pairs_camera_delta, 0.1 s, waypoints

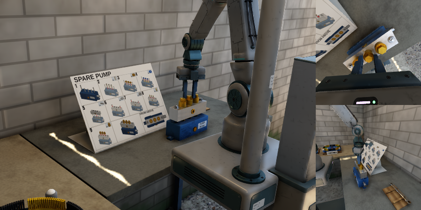R 132 -41 1393, -4 94 33, 97 -5 24, 28. Base. Camera 587, 4 -94 -33

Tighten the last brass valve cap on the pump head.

position x=+0 y=+0 z=+0 rotation rx=-0.1 ry=+0.5 rz=+0.2 grip=-19 | base forward=+0 left=+0 turn_left=+0.1
